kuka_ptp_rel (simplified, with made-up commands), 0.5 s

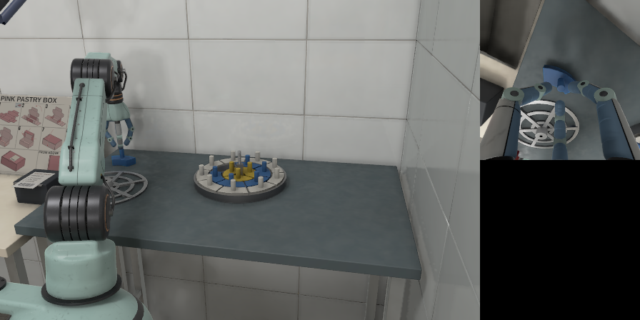R joints -21 37 57 -4 76 112, 570 219 77, 0 0 -100, 0 -100 0, 31, tips 0 -23 146, 21 12 147, -20 12 146. Torso joints 153. Base. Camera -777 -525 600, 90 21 -37, 22 -98 -2

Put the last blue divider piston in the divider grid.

PTP_REL {A1 0.08, A2 0.88, A3 0.95, A4 -0.01, A5 -1.83, A6 0.06}
GRIP(21.7)
SET_thumb({thumb_x 0.0, thumb_y 5.2, thumb_z 0.1})
SET_index({index_x -4.1, index_y -1.9, index_z -0.1})
SET_middle({middle_x 3.9, middle_y -1.9, middle_z 0.1})
